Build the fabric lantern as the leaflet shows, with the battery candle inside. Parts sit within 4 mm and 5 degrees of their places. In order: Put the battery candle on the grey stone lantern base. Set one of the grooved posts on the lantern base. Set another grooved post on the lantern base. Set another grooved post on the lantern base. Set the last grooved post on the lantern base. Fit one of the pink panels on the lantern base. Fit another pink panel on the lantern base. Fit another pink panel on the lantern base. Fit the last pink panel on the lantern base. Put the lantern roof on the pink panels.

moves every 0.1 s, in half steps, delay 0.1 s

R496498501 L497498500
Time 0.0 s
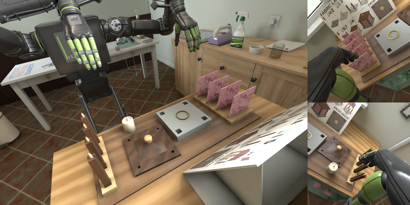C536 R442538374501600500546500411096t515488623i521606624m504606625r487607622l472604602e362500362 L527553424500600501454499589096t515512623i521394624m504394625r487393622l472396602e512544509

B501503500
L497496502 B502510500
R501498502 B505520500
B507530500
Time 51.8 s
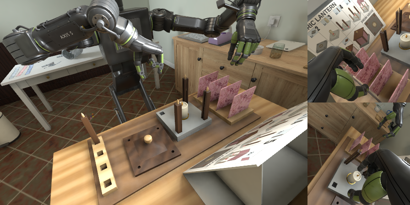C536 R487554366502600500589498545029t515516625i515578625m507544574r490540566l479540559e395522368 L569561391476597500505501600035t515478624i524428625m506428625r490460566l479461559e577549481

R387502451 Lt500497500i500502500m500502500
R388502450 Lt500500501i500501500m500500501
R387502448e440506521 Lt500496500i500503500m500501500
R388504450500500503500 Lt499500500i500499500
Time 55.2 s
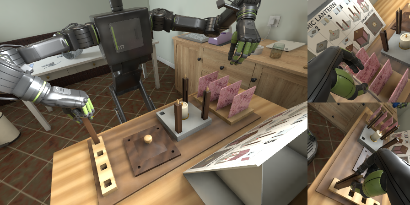C536 R432575339500600500589500545005t515533625i516563626m507543574r490540566l479540559e362533379 L569561391476597500505501600030t515475624i524431625m506431625r490460566l479461559e577549481

R500494503t504533484i506468485m500500497
R500478503i506469485m500500497r500500497l501500497
R501458504t504532485i506468484m500500497r500500497l501501498
R508450507500506500500m500500497l501501498
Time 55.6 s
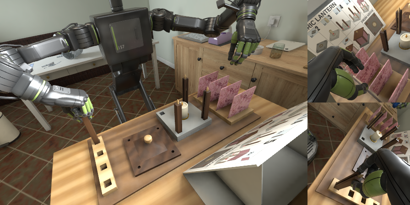C536 R432573339500600500589500545002t515536624i516562625m507544571r490540563l479540556e362533379 L569561391476597500505501600030t515475624i524431625m506431625r490460566l479461559e577549481

R520452510498514501500m500500497r500500497l500500498
R546462520501528504500m500500497r500500497l500500498
R570472529504544505500e511480494
R587482534505560506500m500500497r500501498l500501498e517474492
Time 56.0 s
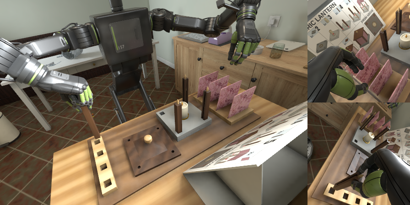C536 R437564341499600500594501535002t515536624i515562625m507544568r490540560l479540554e363530379 L568561391476597500505501600030t515475624i524431625m506431625r490460566l479461559e577549481

R594488536506574508500 Le500498497
R592492535508580507500m500500497r500501498l500501498
R588492533509582505500
R586496533511582504500
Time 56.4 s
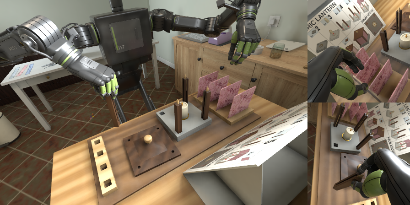C536 R456561348495600506599506485002t515536624i515562625m507544565r490541558l478541552e367523377 L569560391476597500505501600030t515475624i524431625m506431625r490460566l479461559e577549481

R587494531511582501500m500501499r500502499
R592496535510582500500 L498498501
R595498538510578500500
R588504536509562498500
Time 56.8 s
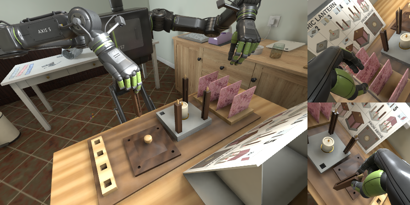C536 R479560357501598517567512427002t515536624i515562625m507545563r490542556l478541551e388514371 L569561391476597500505501600030t515475624i524431625m506431625r490460566l479461559e577549481

R575512528506544498500
R547522519503526498500
R521524511502510499500
R504516505
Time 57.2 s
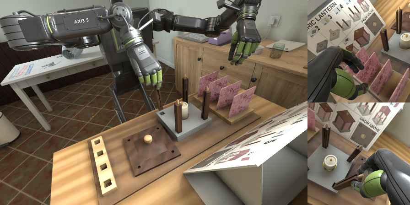C536 R493563362507598520545515412002t515536624i515562625m507545563r490542556l478541551e401513370 L569561391476597500505501600030t515475624i524431625m506431625r490460566l479461559e577549481

R498506501
hold
R498500501
hold
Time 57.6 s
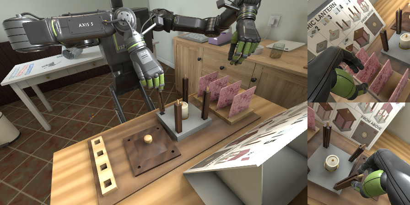C536 R494566362507598520545515412002t515536624i515562625m507545563r490542556l478541551e402514369 L569561391476597500505501600030t515475624i524431625m506431625r490460566l479461559e577549481

hold
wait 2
R494496499
R493496500
hold
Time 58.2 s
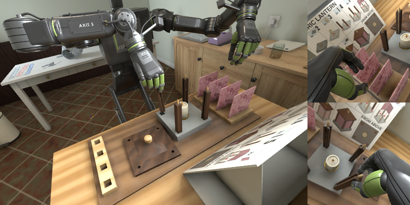C536 R494566362507598520545515412002t515536624i515562625m507545563r490542556l478541551e402514369 L569561391476597500505501600030t515475624i524431625m506431625r490460566l479461559e577549481

hold
hold
R496500501499498498500
R493504500498496494500
R490506500500496493500
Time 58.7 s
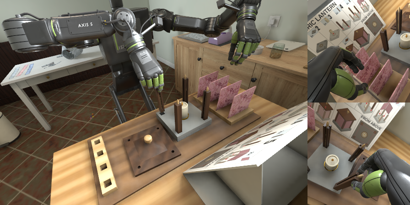C536 R493566362507598520545515412002t515536624i515562625m507545563r490542556l478541551e401514369 L569561391476597500505501600030t515475624i524431625m506431625r490460566l479461559e577549481

R492506499499498496500
R496506498
R496504495
R495502494
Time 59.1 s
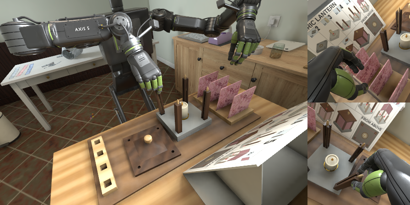C536 R492568362510598519547512413002t515536624i515562625m507545563r490542556l478541551e398516369 L569561391476597500505501600030t515475624i524431625m506431625r490460566l479461559e577549481

R496504495
R497506500
R498504507496500501500
R500502510494500502500
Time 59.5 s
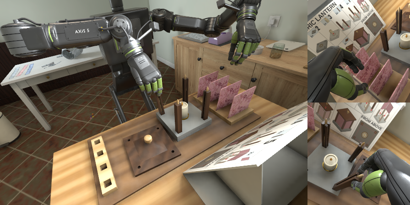C536 R492569361510598519547513413002t515536624i515562625m507545563r490542556l478541551e398517369 L569561391476597500505501600030t515475624i524431625m506431625r490460566l479461559e577549481

R500500507496500501500
hold
hold
hold
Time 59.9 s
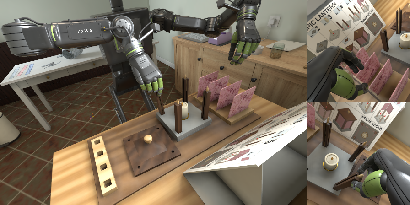C536 R492570362509598517547510412002t515536624i515562625m507545563r490542556l478541551e399517369 L569561391476597500505501600030t515475624i524431625m506431625r490460566l479461559e577549481

R502500516490500503500
R508502530479500506500
R508506534476500508500e538478504
R506508531478500507500
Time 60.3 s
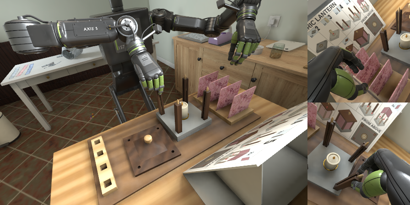C536 R494570365506600507547503412002t515536624i515562625m507545563r490542556l478541551e402515369 L569561391476597500505501600030t515475624i524431625m506431625r490460566l479461559e577549481

R503508520485500504500
R499510508494500502500
R497506502
hold
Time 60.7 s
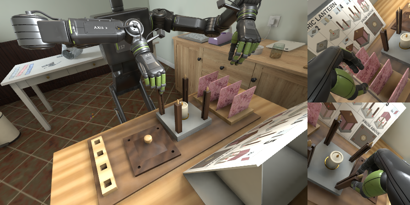C536 R494573368503600498547497412002t515536624i515562625m507545563r490542556l478541551e408513370 L569561391476597500505501600030t515475624i524431625m506431625r490460566l479461559e577549481

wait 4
R497500500
hold
hold
hold
R498502501t501517494i503483494
Rt499500500i500499500
Rt500498500i500502500
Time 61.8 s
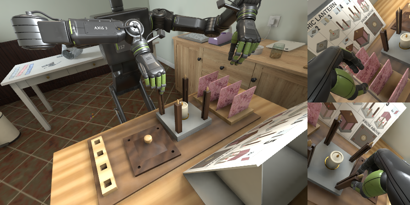C536 R495573368503600498547497412003t515535624i515562625m507545563r490542556l478541551e408513370 L569561391476597500505501600030t515475624i524431625m506431625r490460566l479461559e577549481

Rt500496500i500504500
R496502501t501490500i500508500m500500502r500499502l500499501
Rt501489500i500509500m500497504r500497503l500498505
Rt500493500i500504500m499499506r500498506l501498505
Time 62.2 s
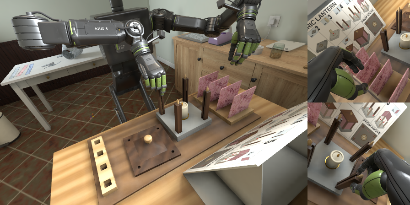C536 R495573368503600498547497412013t515528625i515568625m507545564r490542557l478541551e408514370 L569561391476597500505501600030t515475624i524431625m506431625r490460566l479461559e577549481

Ri500499500m499500506r500499504l501498504
Rt500501500m500500506r500500503l501500504
R498498501t500501500m500500505r500500502l500500504
Rr500500502
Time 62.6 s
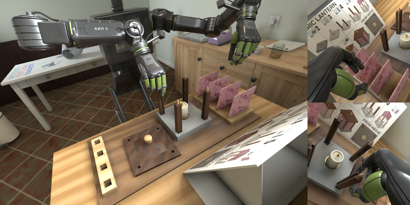C536 R494573368503600498547497412017t515524625i515570626m506543571r491540562l479539557e408514370 L569561391476597500505501600030t515475624i524431625m506431625r490460566l479461559e577549481

R498496501r500500502 L499498498
R498480501m500500501r500500502 L498500484500494497500
R496460501 L498504464500486493500
R488452497r499500502 L499508443502470486500
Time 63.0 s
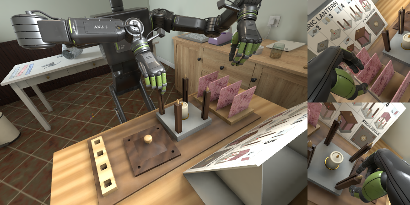C536 R495571368503600498547497412017t515524625i515569626m506543573r491540565l479539560e408513370 L569561389477597499502501600030t515475624i524431625m506431625r490460566l479461559e577549480

R477452493 L498510426503456480500
R451462482e446482506 L497514417505450476500
R422474471501500502500 L497518417507448477500
R398488462 L498522428505458481500
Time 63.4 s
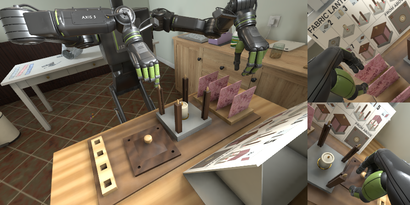C536 R487562366503600498547497412017t515524625i515569625m506543574r490540566l478539560e401509371 L570565372492600498471499596030t515475624i524431625m506431625r490460566l479461559e574548468

R384496458501502502500 L499526446503472488500
R380500456e379524530 L501530469502486493500
R381500457500502503500e382526540 L500530487
R381500457e391532548 L502520499
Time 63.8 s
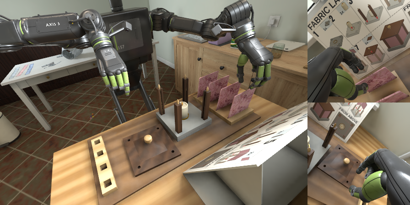C536 R459562355502600499546498411017t515524625i515569625m506543574r490540566l478539560e370514377 L571572362499600501454499589030t515475624i524431625m506431625r490460566l479461559e567548456

R383500459501502502500
R391500460501502502500
R404500463 L498500501
R428500472
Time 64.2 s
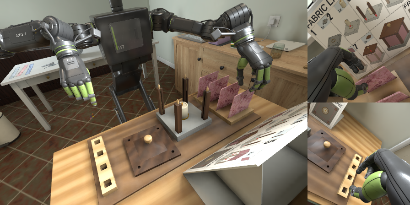C536 R438562347501600499545499411017t515524625i515569625m506543574r490540566l478539560e354520386 L571573362500600501454499589030t515475624i524431625m506431625r490460566l479461559e567548456

R451498482
R474498492
R492498499
hold
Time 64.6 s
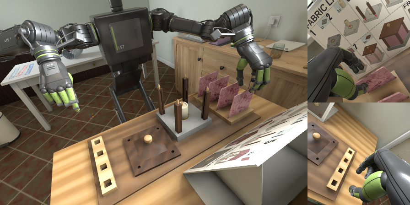C536 R428562343501600499545499411017t515524625i515569625m506543574r490540566l478539560e346524393 L571574362500600501454499589030t515475624i524431625m506431625r490460566l479461559e567548456

hold
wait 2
R504496505
hold
R502496503
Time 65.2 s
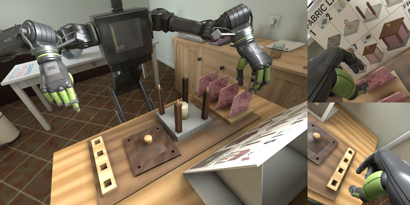C536 R429562343501600499545499411017t515524625i515569625m506543574r490540566l478539560e346524393 L571574362500600501454499589030t515475624i524431625m506431625r490460566l479461559e567548456

hold
hold
L501516502t500495500i500505500m500505500
L501536502501500502500
L501544502t500495500i500505500m500505500
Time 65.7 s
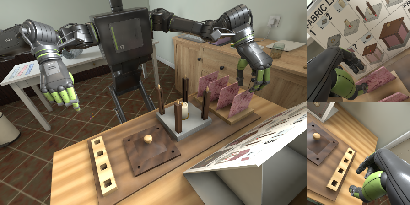C536 R429562343501600499545499411017t515524625i515569625m506543574r490540566l478539560e346524393 L571575362500600501454499589028t515475624i524432626m506432625r490460566l479461559e567549456

L501536502m500502500
L500520503t500496499i500503499m500502499
L501504504t500498500i500503500m500502500
Lt500496499i500503499m500503499
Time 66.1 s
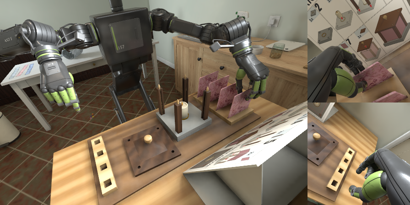C536 R429562343501600499545499411017t515524625i515569625m506543574r490540566l478539560e346524393 L571583361499600501454498589018t515470624i524437625m506436625r490460566l479461559e567553457

L500498503t501492498i499504499m500505499r500500497l500500498
Lt500495500i498503500m499503500r499500500l501500500
Lt501492499i498506498m499506497
Lt501492499i499506498m499506497r500500502l500500501
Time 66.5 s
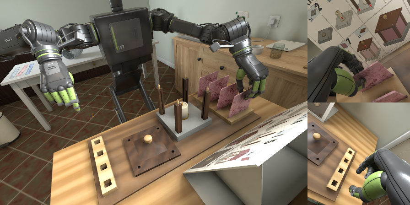C536 R429562343501600499545499411017t515524625i515569625m506543574r490540566l478539560e346524393 L571583362499600501454498589007t516463623i523441624m506441624r490460564l479461558e567553457

Lt502490498i499506498m499506497
Lt502489497i499506498m499506497
Lt501489496
Li499506497
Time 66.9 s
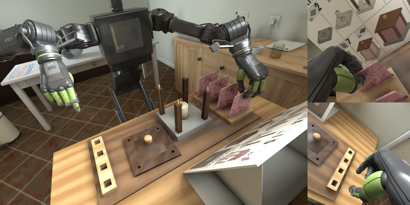C536 R429562343501600499545499411017t515524625i515569625m506543574r490540566l478539560e346524393 L571583362499600501454498589000t516459623i521445624m504445622r490460566l479461559e567553457

Lm500506497
Lt502490496
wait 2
L501478502
L500454500
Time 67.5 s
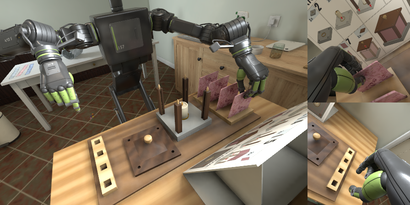C536 R429562343501600499545499411017t515524625i515569625m506543574r490540566l478539560e346524393 L571583362499600501454498589000t516459623i521445623m503445622r490460566l479461559e567553457

L490436490
L477430477
L458426452e466450443
L440424432e447440425
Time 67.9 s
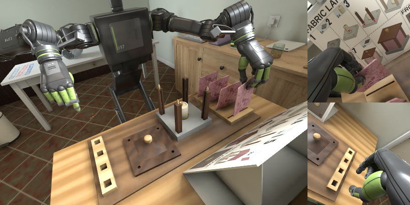C536 R429562343501600499545499411017t515524625i515569625m506543574r490540566l478539560e346524393 L568569358499600501454498589000t516459623i521445623m503447621r490460566l479461559e565547452

L428424429
L422426439
L415424462
L406424489
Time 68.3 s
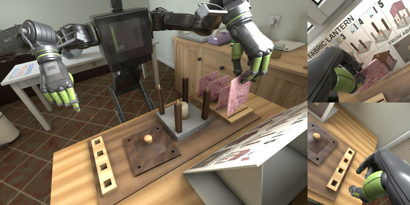C536 R429562343501600499545499411017t515524625i515569625m506543574r490540566l478539560e346524393 L552554343498600502454498589000t516459623i521445623m503447621r490460566l479461559e552534436

L402426517
L406434535
L418450538
L432468532498500501500e492484496
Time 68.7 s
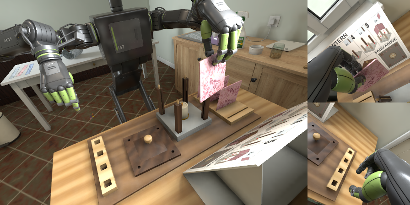C536 R429562343501600499545499411017t515524625i515569625m506543574r490540566l478539560e346524393 L529538347499600501454499589000t516459623i521445623m503447621r490460566l479461559e544526430

L454494523
L478512514
L493516508e505500504
L499506506e506488505
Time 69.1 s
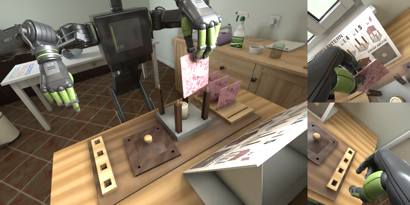C536 R429562343501600499545499411017t515524625i515569625m506543574r490540566l478539560e346524393 L522539349499600501454499589000t516459623i521445623m503447621r490460566l479461559e544526430

L501500504
hold
hold
hold
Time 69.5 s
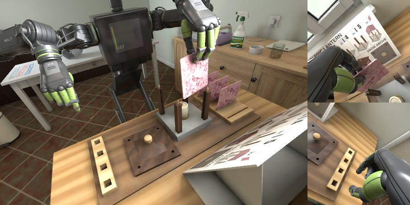C536 R429562343501600499545499411017t515524625i515569625m506543574r490540566l478539560e346524393 L522539350499600501454499589000t516459623i521445623m503447621r490460566l479461559e545525431

L501498504503518508500
L502498506505532514500
L505500506503522510500
L504504505501508504500
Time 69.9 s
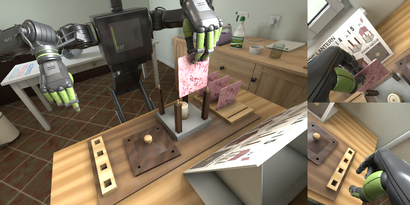C536 R429562343501600499545499411017t515524625i515569625m506543574r490540566l478539560e346524393 L522539350493600504467494594000t516459623i521445623m503447621r490460566l479461559e546526432

L500510503500502500500
L498514504
L500518503
L502522503
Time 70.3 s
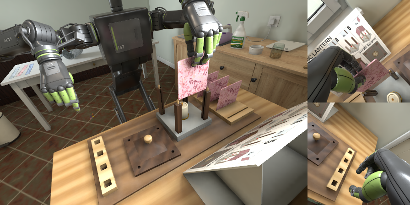C536 R429562343501600499545499411017t515524625i515569625m506543574r490540566l478539560e346524393 L522542350493600504469494595000t516459623i521445623m503447621r490460566l479461559e547528433

L502524503
L502522503
L500512503
hold
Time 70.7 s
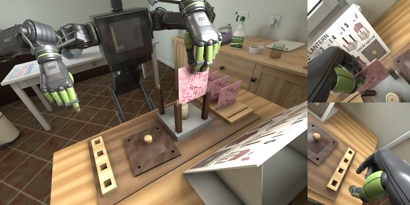C536 R429562343501600499545499411017t515524625i515569625m506543574r490540566l478539560e346524393 L522547350493600504469494595000t516459623i521445623m503447621r490460566l479461559e548531433

hold
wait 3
L502496503
L504496505
hold
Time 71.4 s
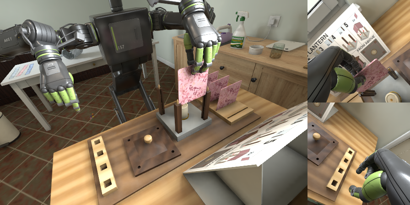C536 R429562343501600499545499411017t515524625i515569625m506543574r490540566l478539560e346524393 L522548350493600504469494595000t516459623i521445623m503447621r490460566l479461559e548532433

hold
hold
L500522503
L500546503
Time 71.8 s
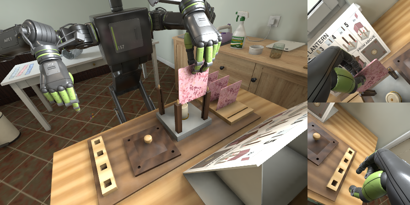C536 R429562343501600499545499411017t515524625i515569625m506543574r490540566l478539560e346524393 L522548350493600504469494595000t516459623i521445623m503447621r490460566l479461559e549532433

L502566503
L502574503
L501580504e509542511
L500576503
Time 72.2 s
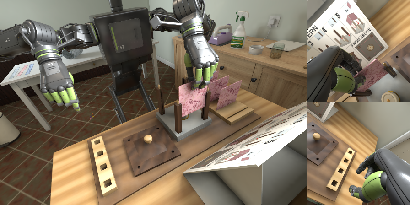C536 R429562343501600499545499411017t515524625i515569625m506543574r490540566l478539560e346524393 L522563350493600504469494595000t516459623i521445623m503447621r490460566l479461559e550540435

L500562503
L500544503
L502522503
L502506503
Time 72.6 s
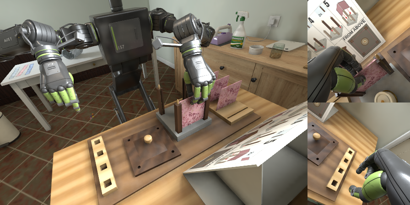C536 R429562343501600499545499411017t515524625i515569625m506543574r490540566l478539560e346524393 L522576350493600504469494595000t516459623i521445623m503447621r490460566l479461559e551547437

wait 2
L500498503t501495498i500503499m500502499
Lt501500500i500501500m500501500
Lt500502500i500498500m500498500
hold
L502500503
hold
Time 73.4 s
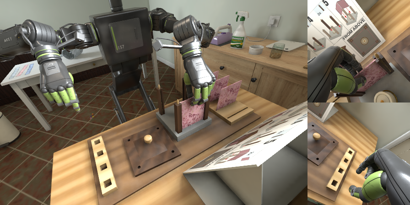C536 R429562343501600499545499411017t515524625i515569625m506543574r490540566l478539560e346524393 L522576350493600504469494595002t517461623i521443623m503445621r490460566l479461559e551548438

Lm500501500
hold
L500486503t499512501i500489502m500491502
L500468503t499513501i502489502m501488503
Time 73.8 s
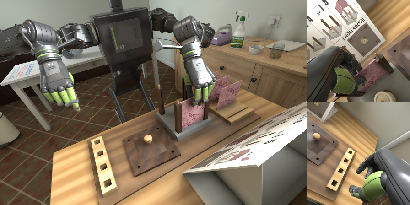C536 R429562343501600499545499411017t515524625i515569625m506543574r490540566l478539560e346524393 L522576350493600504468494595002t517461623i521442623m503445622r490460566l479461559e552548438

L501454504t499512501m502488503
L504446505499498498500i502497500
L512446509i501499500m502496501
L525448516499496498500i501499500
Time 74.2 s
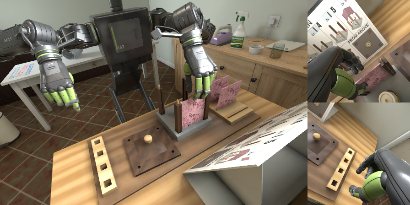C536 R429562343501600499545499411017t515524625i515569625m506543574r490540566l478539560e346524393 L523566351493600503468495595027t515474624i523432625m505433625r490460566l479461559e551544437

L545460529t500501500
L562476538499494498500e538492534
L578494546499492496500e547502547
L589508553499490496500e551506557
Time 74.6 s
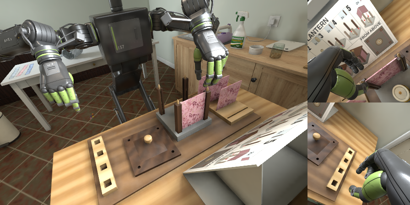C536 R429562343501600499545499411017t515524625i515569625m506543574r490540566l478539560e346524393 L536560358496600502463496593029t515475624i523431625m506431625r490460566l479461559e559541444

L597518557498488497500
L599526560498488497500
L593528555499492496500
L578534546499494496500
